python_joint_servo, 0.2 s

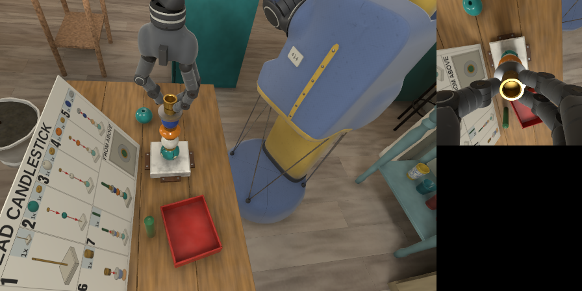R joints 146 14 -127 108 -53 46 40, 667 11 260, 0 1 -100, -78 62 1, 21, tips 0 -22 176, 15 22 177, -15 22 178. Torso joints 464. Camera 862 399 663, -44 -44 -79, -82 54 16
arm.servo_j([2.557, 0.237, -2.212, 1.877, -0.931, 0.805, 0.693])
arm.gripper.move(0.021)
arm.move_thumb(0.000, -0.022, 0.176)
arm.move_index(0.015, 0.022, 0.177)
arm.move_middle(-0.015, 0.022, 0.178)
torso.move(0.464)

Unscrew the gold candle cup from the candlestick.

arm.servo_j([2.600, 0.208, -2.275, 1.882, -0.839, 0.825, 0.258])
arm.gripper.move(0.007)
arm.move_thumb(0.000, -0.010, 0.172)
arm.move_index(0.015, 0.012, 0.174)
arm.move_middle(-0.015, 0.010, 0.174)
